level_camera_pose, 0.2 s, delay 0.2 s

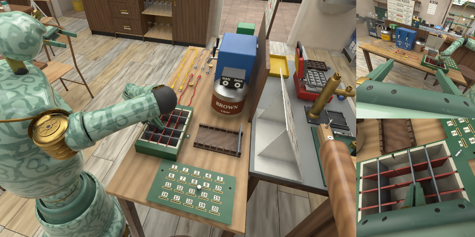R -78 711 682, 55 82 -17, -29 0 -96, 3. L -543 438 1017, 97 21 -7, -7 1 -100, 110. Base. Camera 769, 0 69 72, 100 0 0
R480678420555582483471500404003 L364609504597521493493501400110 B500500500

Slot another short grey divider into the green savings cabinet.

R480679421555582484471500404000
